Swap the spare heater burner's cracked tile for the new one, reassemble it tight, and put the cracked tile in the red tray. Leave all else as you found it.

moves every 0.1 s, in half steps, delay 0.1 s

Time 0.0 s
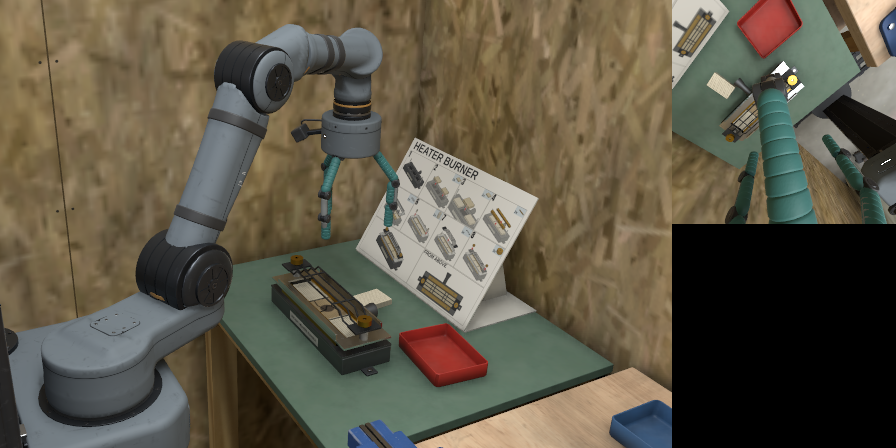C524 R512645569500600499549500413128e476568522

hold
B500504500
B500515500
B500529500
B500543501
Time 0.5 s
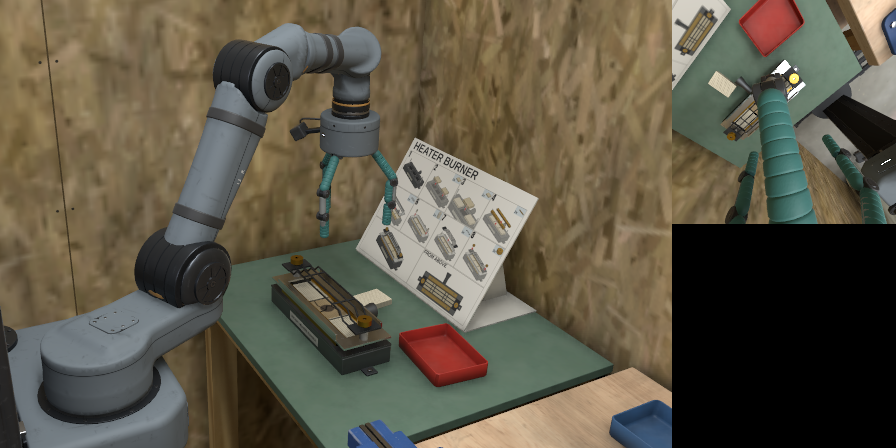C524 R511644572500600500549500413128e475568524

B500553501
B500559500
B500562500
B500560501
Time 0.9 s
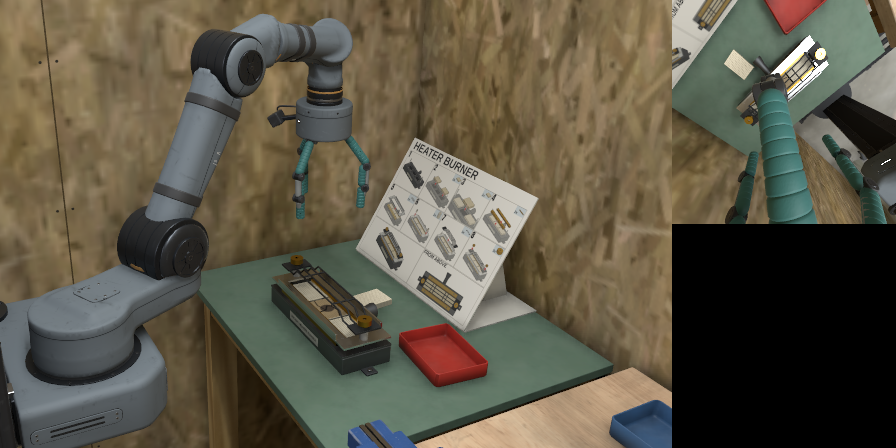C524 R499645593500600500549500413128e465568543

B500553501
B500545500
B501534500
B501519500
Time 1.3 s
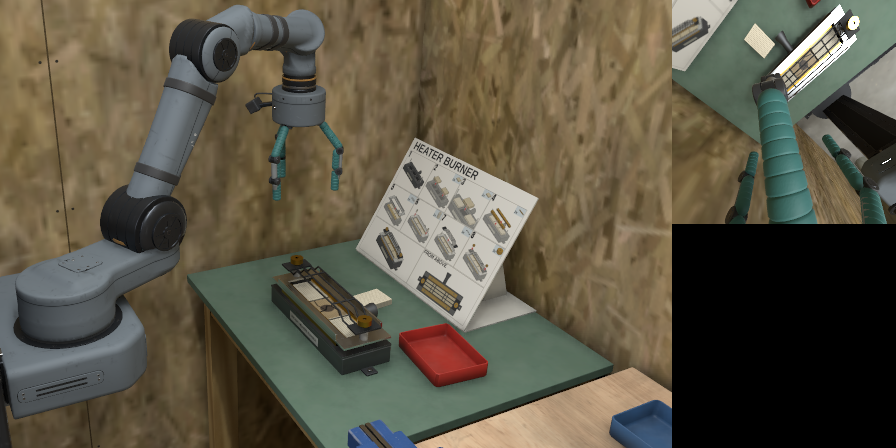C524 R488645613500600499549499413128e453568564

hold
hold
hold
hold
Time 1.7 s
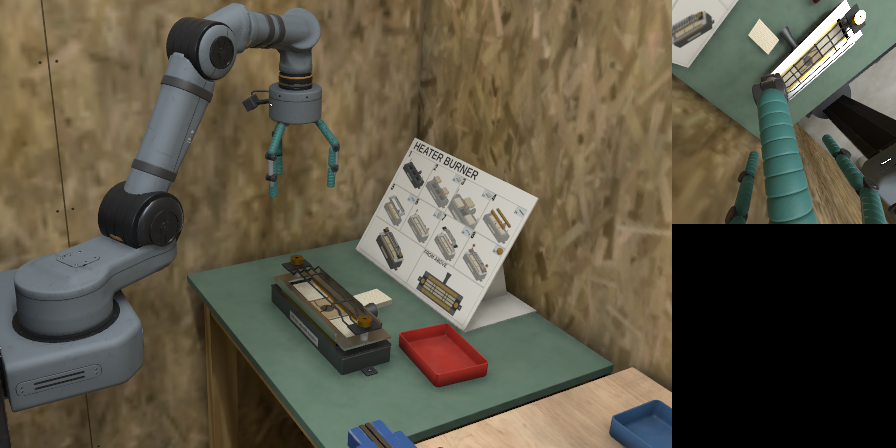C524 R487644615500600499549500413128e451568568

hold
hold
hold
hold
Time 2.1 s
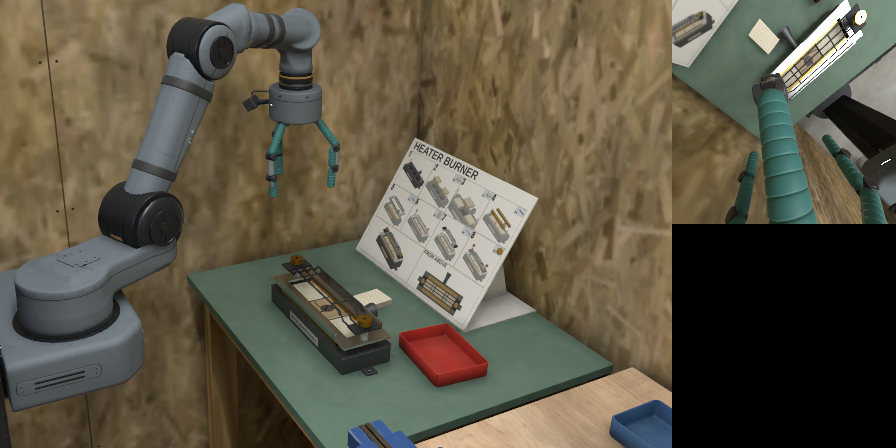C524 R487645615500600499549500413128e451568568

hold
R500494500500512500500
R500490500500528500460
R501504501500556500460
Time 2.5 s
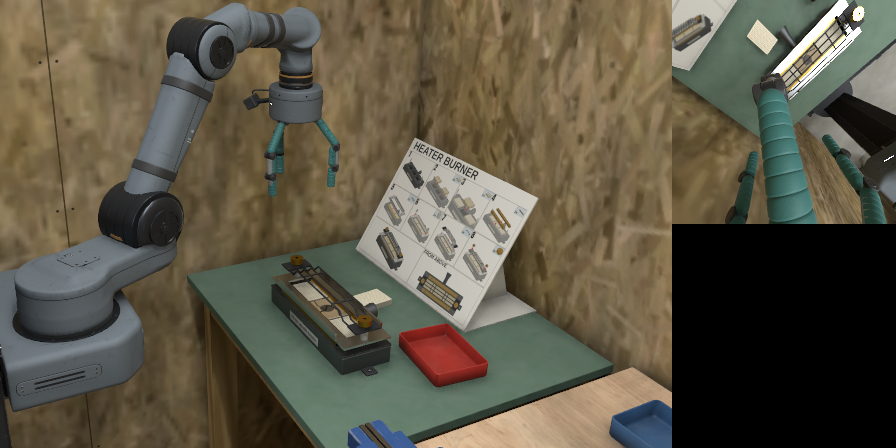C524 R487644615500600500544500410128e451568568

R501526504500582500460
R501538504500600500460
R501540504500606500460
R500540503500606500460
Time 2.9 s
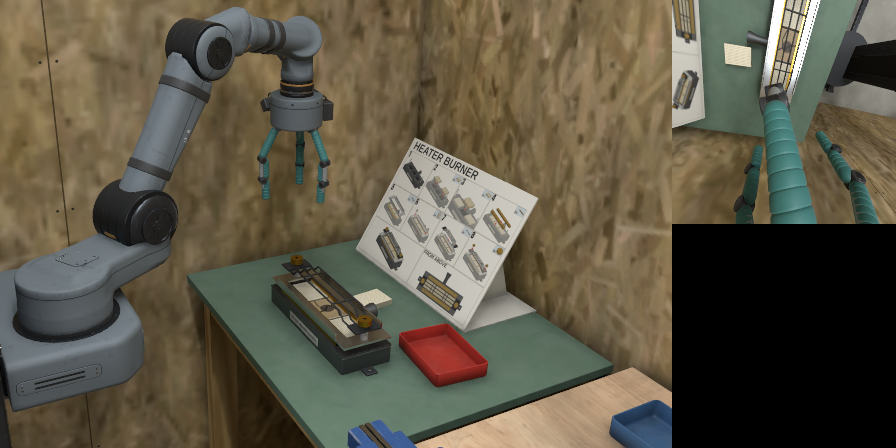C524 R487649616499600499482499402103e450569570

R500540503501608499460
R501542504501610499460
R501542504500610500460
R503542503500608500467
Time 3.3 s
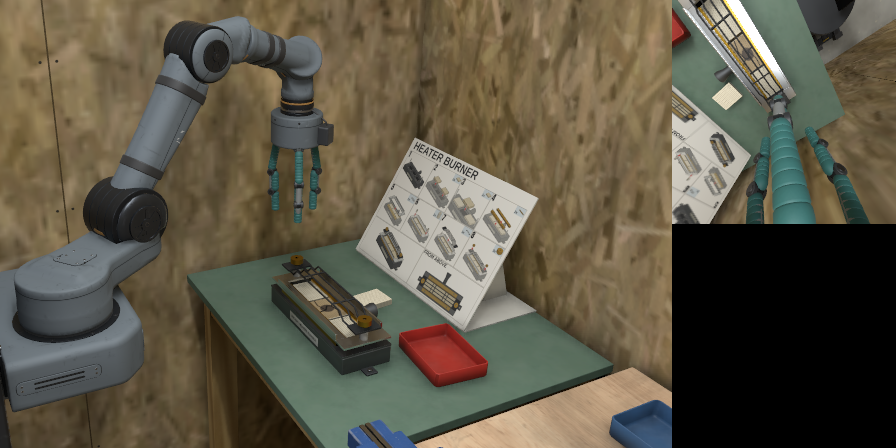C524 R487658616499600500416499445067e449571573

R503542503500608497500
R501542504500608497500
R500542506500608500500
R501540504500602500500
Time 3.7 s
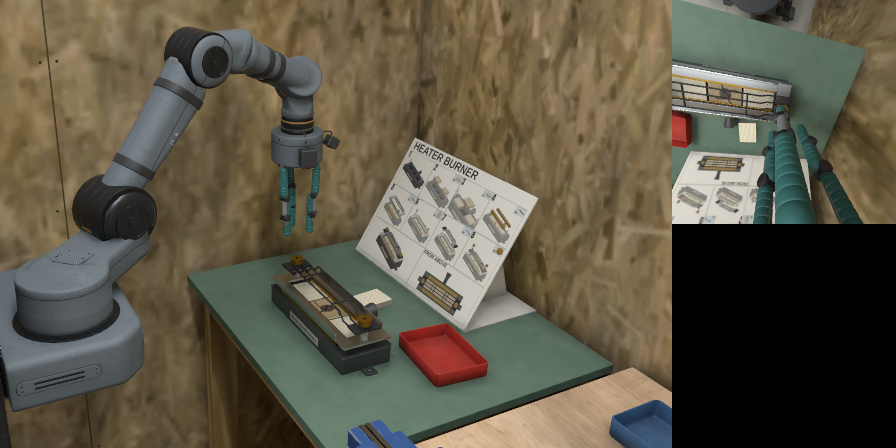C524 R487668617500600500403500523039e448574577

R503538503500590500500
R501534501500564500500
R500526500501538499500
R500514500500518497500
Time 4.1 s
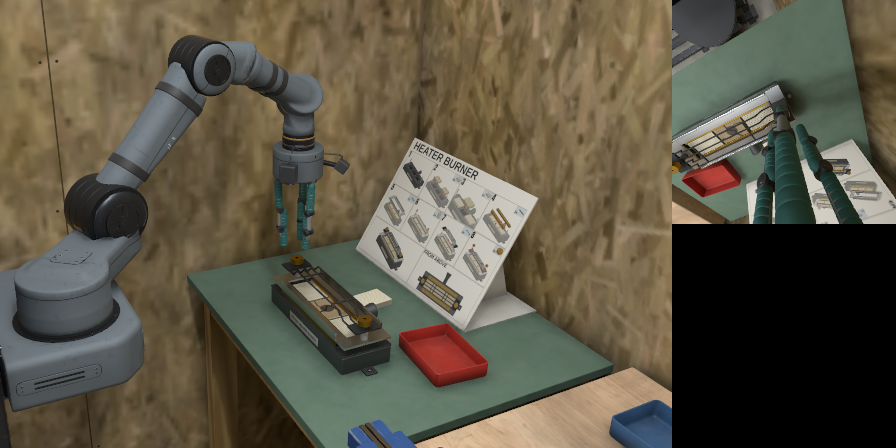C524 R488676618499600500431500572039e449578580

R500504500
R500500500500500500500
hold
hold
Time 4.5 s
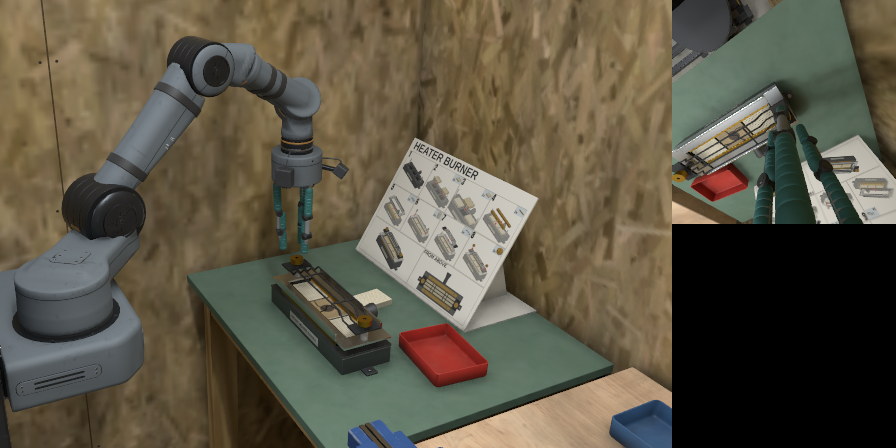C524 R488677618500600500435500576039e448578580

hold
R501512501
R501526501
R501536501
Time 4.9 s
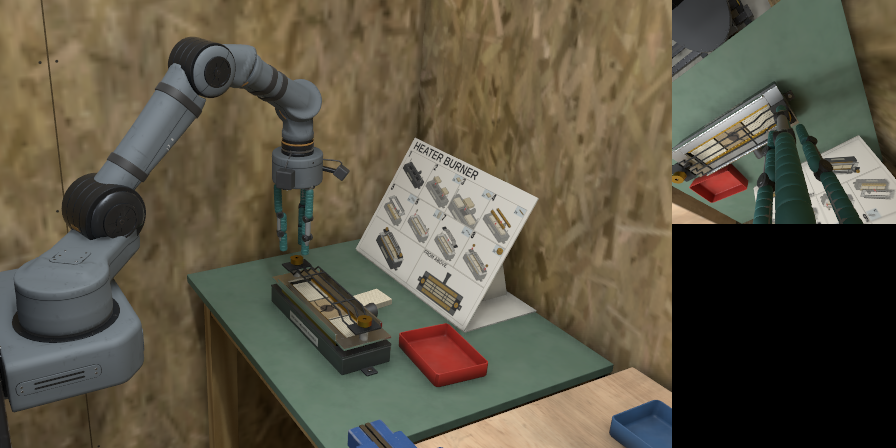C524 R488679618500600500435500576039e449579580

R501534499500500500477
R500526497
R500514500
hold
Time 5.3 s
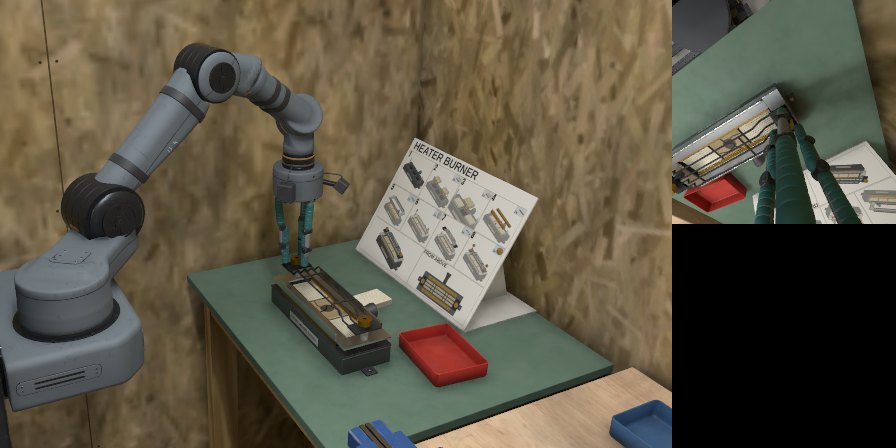C524 R488685618500600500435500576028e450581582

hold
hold
hold
hold
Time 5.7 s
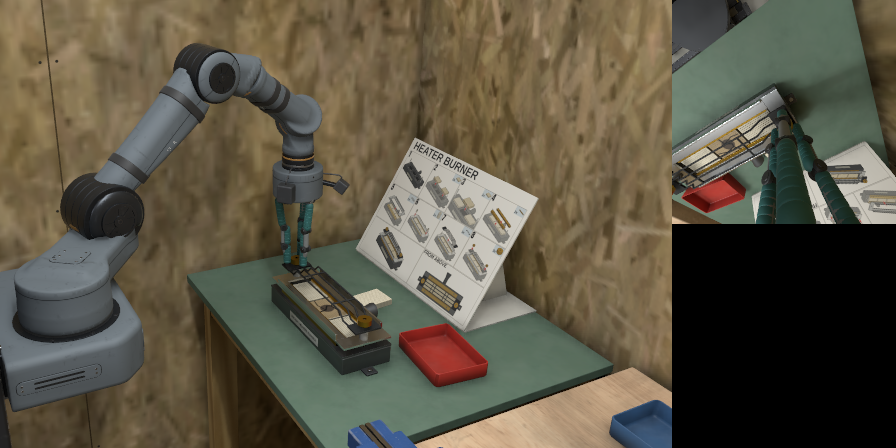C524 R488685618500600500434500576025e450582582

hold
hold
R499502499500450500500
R499502499500400500500
R499500501499380499500
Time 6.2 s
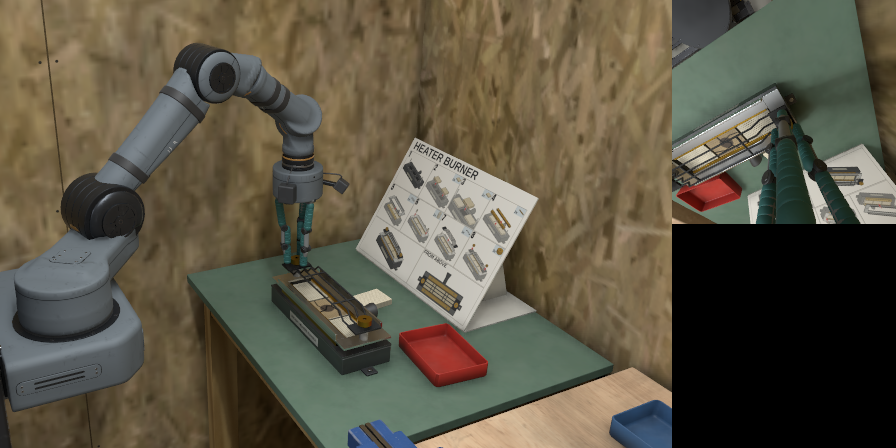C524 R488685618500600500425500566024e451581582

R499500501499380499500
R499500501500380500500
R499500501500378500500
R499500501500378500500
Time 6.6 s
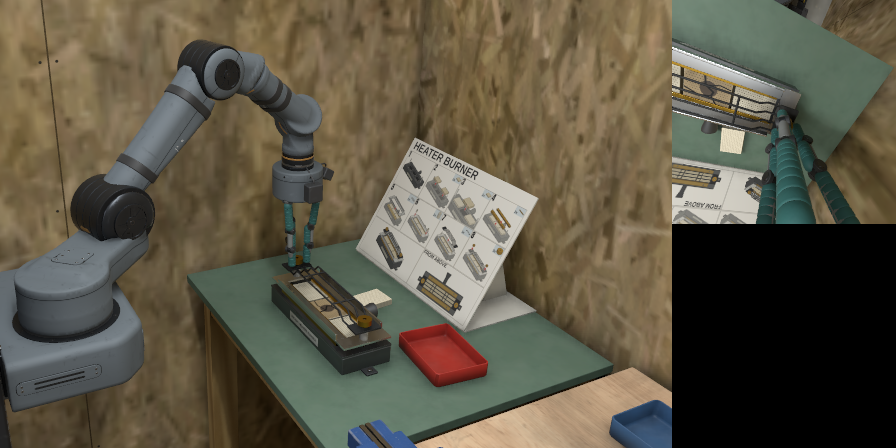C524 R488685618500600500401500483024e453580581

R499500501500380500500
R499500501500380500500
R499500501499380499500
R499500501499380499500
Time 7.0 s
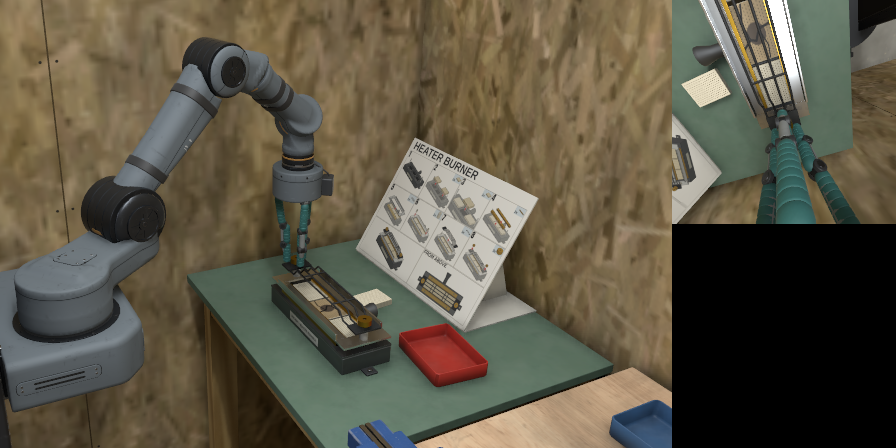C524 R488685618500600500452500412024e455579580

R500500503500380500500
R500500503500378500500
R500500503500378500500e504500499
R500500503500380500500
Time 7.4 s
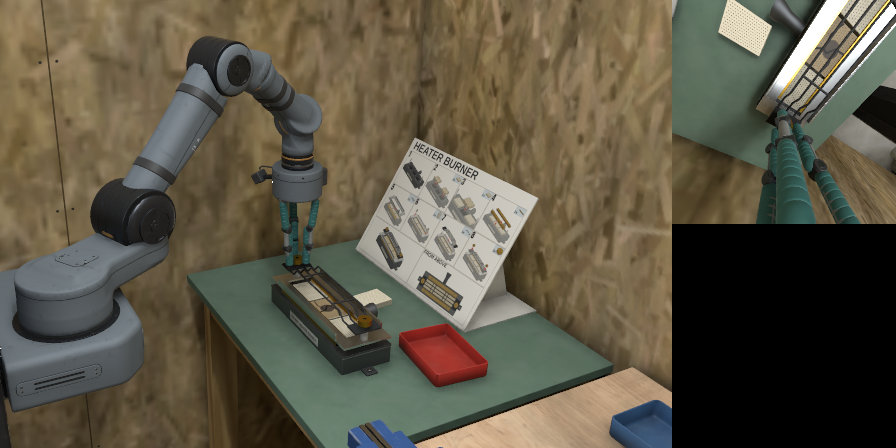C524 R488685618500600500539500408024e457578579

R499500504500382500500
R499500504500378500500
R499500504500380500500
R499500504500380500500
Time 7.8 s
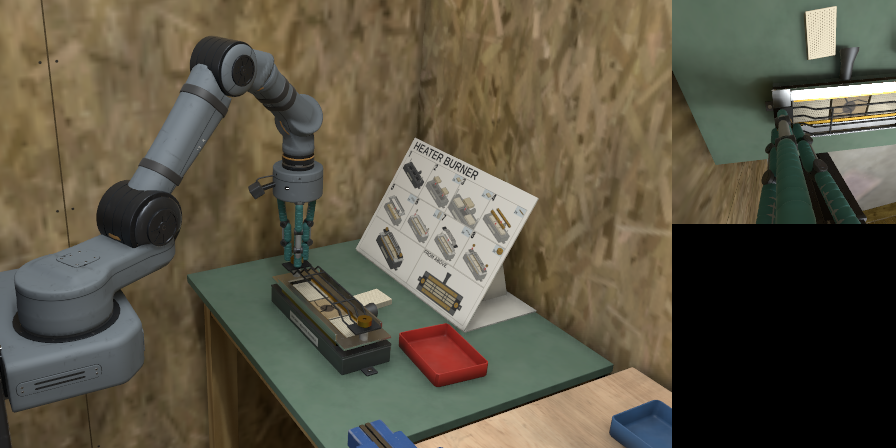C524 R488685618500600500596500473024e458578578

R499500504500380500500
R497500503500380500500
R497500503501380499500
R497500503501380499500
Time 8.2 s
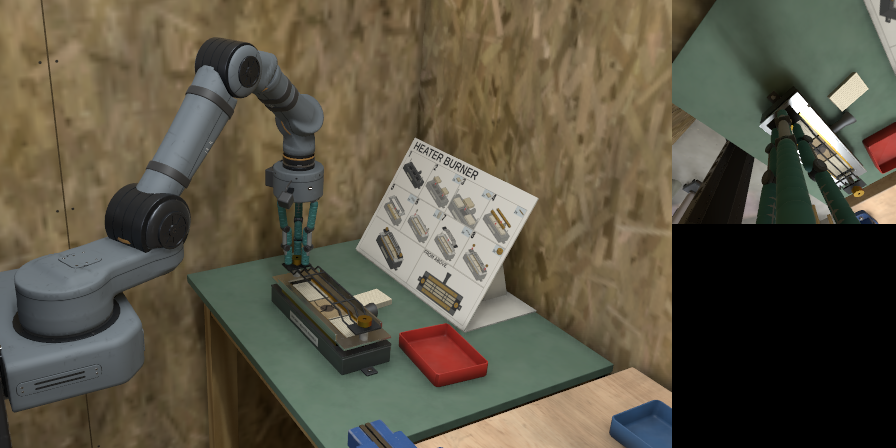C524 R488685618500600500581501558024e460578577

R497500503500378500500
R497500503500380500500
R497500503501388499510
R497500503501426499500
